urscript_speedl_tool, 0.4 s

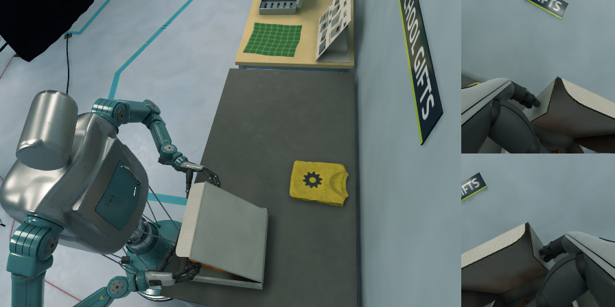R -294 1022 297, 57 30 76, 82 -16 -55, 96, tips 15 -12 123, 21 108 123, 4 106 126. L -244 1017 541, 24 31 -92, -97 17 -19, 96, tips 15 12 123, 21 -96 126, 4 -107 125. Base. Camera 1230, -11 82 57, 99 13 0

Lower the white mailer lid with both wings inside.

speedl(in_tool([-0.041, -0.037, 0.000, 0.01, -0.02, 0.02]), a=5) # right
rq_move(0) # right
set_thumb([0.000, 0.000, 0.000]) # right
set_index([0.000, 0.000, 0.000]) # right
set_middle([0.000, 0.000, 0.000]) # right
speedl(in_tool([-0.037, 0.040, 0.002, -0.02, -0.02, -0.04]), a=5) # left
rq_move(0) # left
set_thumb([0.000, 0.000, 0.000]) # left
set_index([-0.002, -0.001, 0.001]) # left
set_middle([0.000, 0.000, 0.000]) # left
set_base([0.000, 0.000, 0.000])
